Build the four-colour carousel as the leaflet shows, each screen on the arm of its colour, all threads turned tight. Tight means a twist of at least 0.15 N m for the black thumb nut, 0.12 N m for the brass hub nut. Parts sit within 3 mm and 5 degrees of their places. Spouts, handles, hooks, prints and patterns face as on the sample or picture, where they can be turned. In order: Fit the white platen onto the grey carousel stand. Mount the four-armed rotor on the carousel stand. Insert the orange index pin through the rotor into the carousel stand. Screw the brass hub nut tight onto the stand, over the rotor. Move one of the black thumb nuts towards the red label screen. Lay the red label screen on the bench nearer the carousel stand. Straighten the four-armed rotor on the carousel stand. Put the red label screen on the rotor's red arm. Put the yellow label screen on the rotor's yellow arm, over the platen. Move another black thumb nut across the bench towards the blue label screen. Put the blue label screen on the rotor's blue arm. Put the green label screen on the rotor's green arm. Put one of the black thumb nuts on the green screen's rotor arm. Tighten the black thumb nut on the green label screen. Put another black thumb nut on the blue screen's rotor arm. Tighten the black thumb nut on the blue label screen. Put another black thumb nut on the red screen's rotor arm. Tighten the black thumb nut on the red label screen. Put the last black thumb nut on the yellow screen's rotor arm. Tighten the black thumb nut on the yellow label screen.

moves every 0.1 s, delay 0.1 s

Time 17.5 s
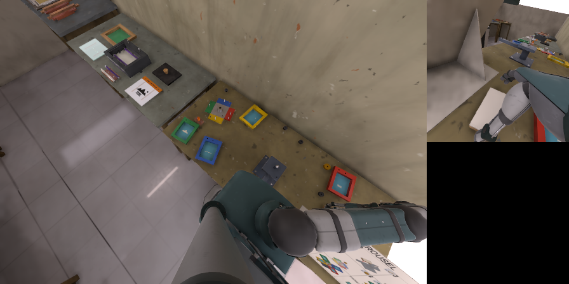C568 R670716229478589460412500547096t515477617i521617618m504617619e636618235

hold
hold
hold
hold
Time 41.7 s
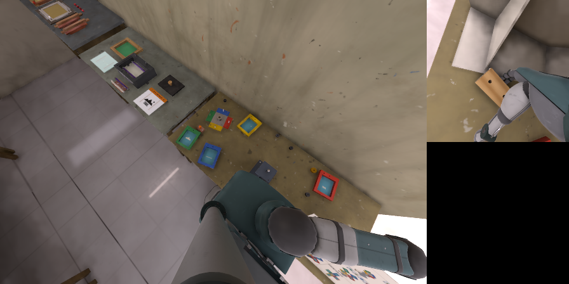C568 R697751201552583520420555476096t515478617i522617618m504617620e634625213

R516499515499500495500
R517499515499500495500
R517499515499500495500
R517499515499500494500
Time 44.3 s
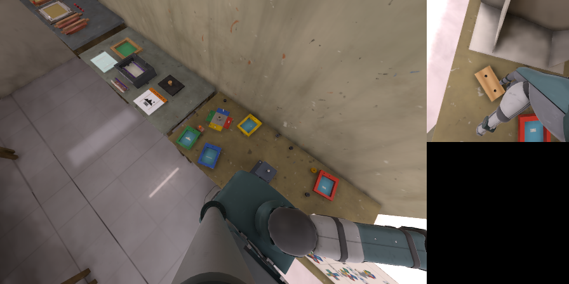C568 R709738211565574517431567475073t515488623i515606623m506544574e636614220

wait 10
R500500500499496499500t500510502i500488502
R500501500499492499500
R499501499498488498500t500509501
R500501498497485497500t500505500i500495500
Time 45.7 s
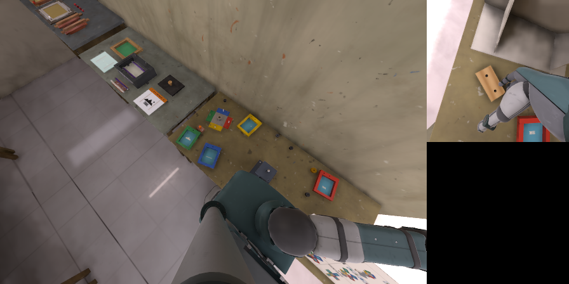C568 R709739211565573522434568469059t515496625i515596625m506544574e636613220

R500500498497483497500t500503500
R500500498496482497500i500496500
R500500498496481496500t500510501i500489501m500500498
R500500498496482497500t500502500i500501500m501500500
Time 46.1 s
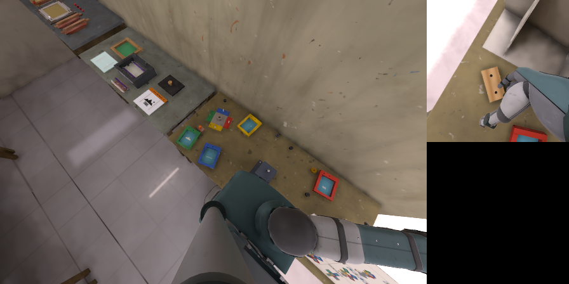C568 R709739211561572533445569452054t515499625i515592625m506544574e636612219

R500500498496482497500
R501500499495482497500m500500501
R500499499495482497500
R500499499495482497500
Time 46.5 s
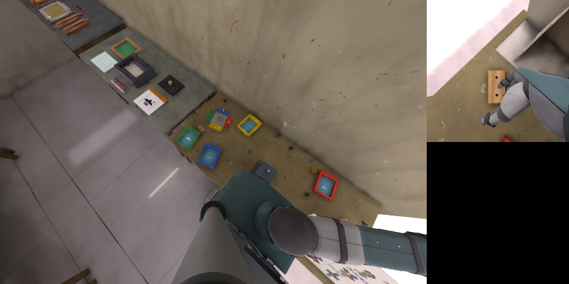C568 R709739211554571544464567435051t515502625i515592625m507544574e636612217

R500499499494482497500
R500499499494482497500
R501499499494482497500
R501499499494482497500
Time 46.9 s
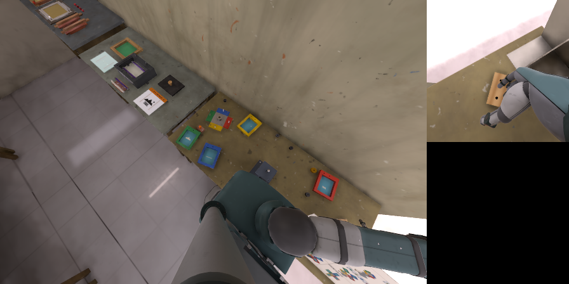C568 R708738211544573552487562423052t515502625i515592625m506544574e635611216

R500500499494483498500
R500499499493483498500
R501499500493482498500
R501499500493482497500
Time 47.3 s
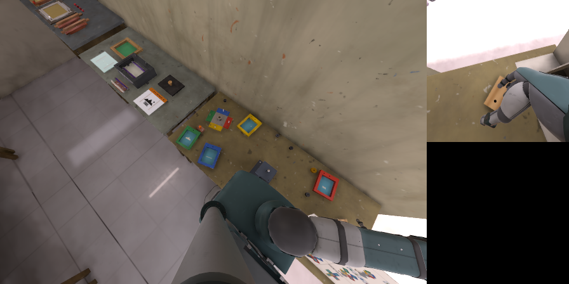C568 R708738210531578555514554417052t515502625i515592625m506544574e635610215

R501500500493483497500
R501499500493483498500
R500499501492483498500
R500499501492482498500
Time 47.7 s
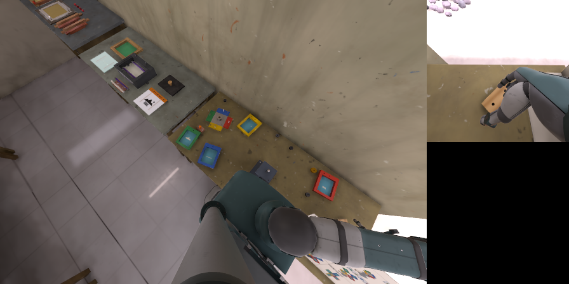C568 R708738210521582553534545417052t515502625i515592625m506544574e635610215

R500500501492483498500
R501500501492483498500
R501500501492483498500
R501501501491483498500
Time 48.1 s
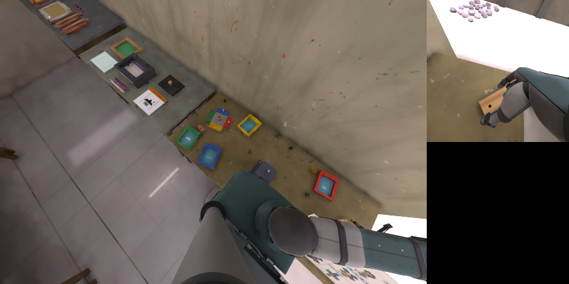C568 R708738210510588547556534424052t515502625i515592625m506544574e635610215

R500502501491483498500
R500502501491483498500
R500503502491484498500
R500504502491484498500
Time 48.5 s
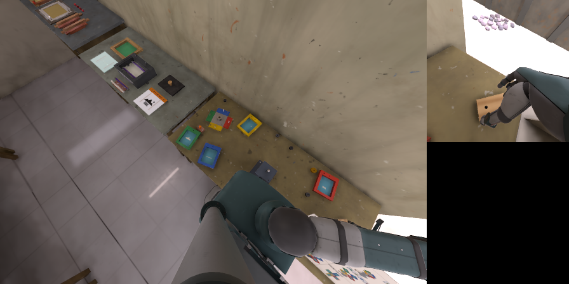C568 R708739210502593536575522438052t515502625i515592625m506544574e635611215

R500505501490484498500
R500505501490484498500
R500506502490484499500
R500507502490484499500
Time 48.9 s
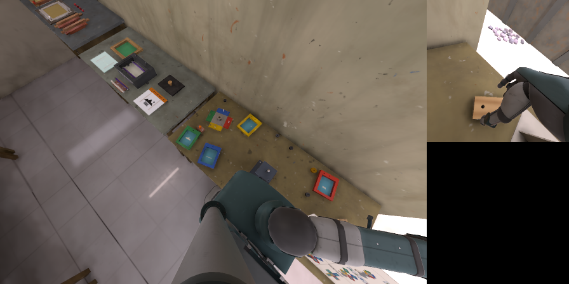C568 R708741210498598522589512455052t515502625i515592625m506544574e635612216

R499509502490484498500
R499510501490484498500
R499510501489484498500
R499510502489485498500
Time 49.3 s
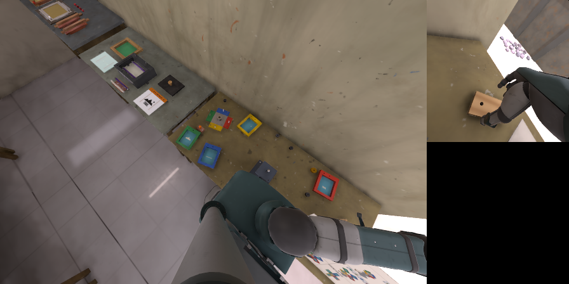C568 R707745210496600506597505477052t515502625i515592625m506544574e635616217

R499509502490486498500
R500508502492488499500
R499506501494492499500
R499505501496495499500
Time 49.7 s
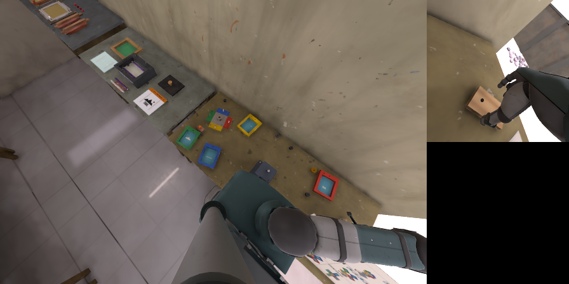C568 R707749210499600491600501497052t515502625i515592625m506544574e635620218

R500502500498497500500
hold
hold
hold
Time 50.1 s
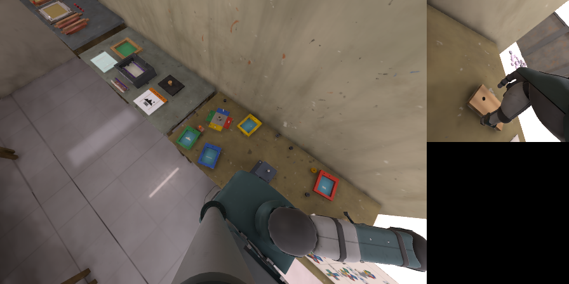C568 R707750210500599487600500502052t515502625i515592625m506544574e635621219

R500506500500500499500t500501500i500497500
R500513500t500510501i500488501m500500498
R500515500t500502500i500496500m500499500
R500513500t500512500i500488500m500500498
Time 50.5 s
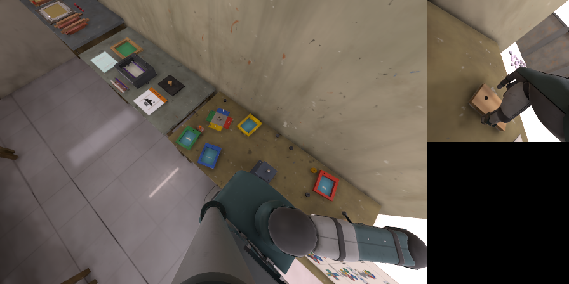C568 R707754210501599487600500502044t515506625i515586626m506544573e635624219

R499512500t500499499i500503499m500500501
R500510500i500503500
R500506500t500495500i500506500
Rt500498500
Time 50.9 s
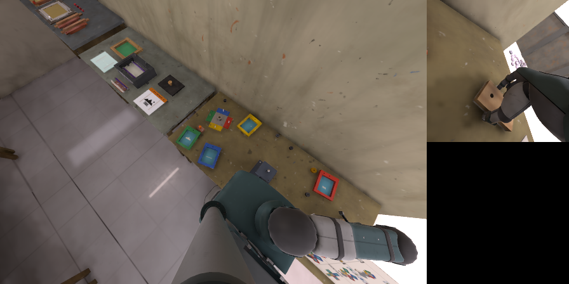C568 R707758210501599487600500502043t515507624i515586625m506544574e634629219

hold
R500500500t500504500i500495500
Rt500504500
Rt500504500
Rt500503500i500495500
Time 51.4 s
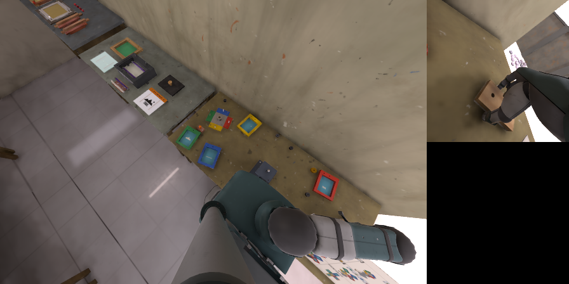C568 R707759210501599487600499502039t515509625i515583626m506544574e634630219

Rt500503500i500495500
Rt500503500i500495500
Rt500504500
Rt501514499i501486498m500500498
Rt501524497i502477496m500500497
Rt502526496i503475495m500500497
Rt502528495i503473494m500500497
Rm500500497
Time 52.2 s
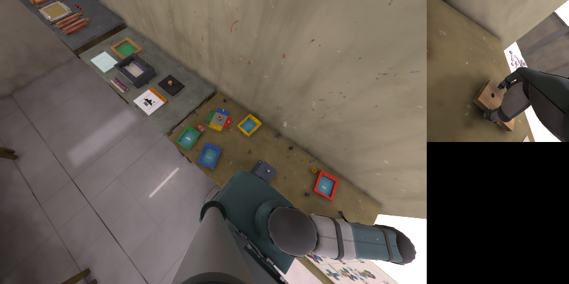C568 R707759210501599487600500502035t515512625i516579625m506544571e634630219

Rm500500497
Rm500500497
hold
R500498500m500500497
R499490502
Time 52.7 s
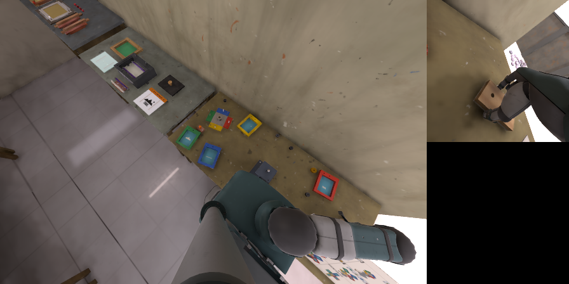C568 R707759210501599487600499502034t515512625i516579625m506544567e634630219

R497481507500499500500m500500497
R493477519500497500500
R488476532500494500500
R484477541500492500500m500501499
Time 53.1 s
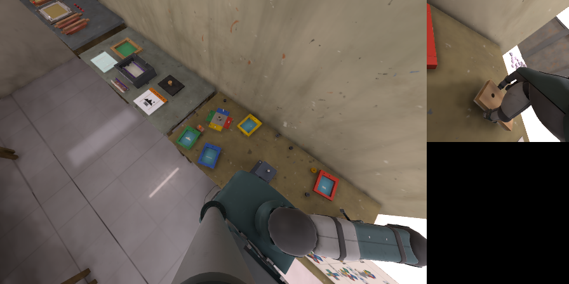C568 R705751216502599487600499505034t515512625i516579625m506544564e635622221

R481479545500492501500
R479482546500491501500
R477485546500491500500
R475489546500491500500
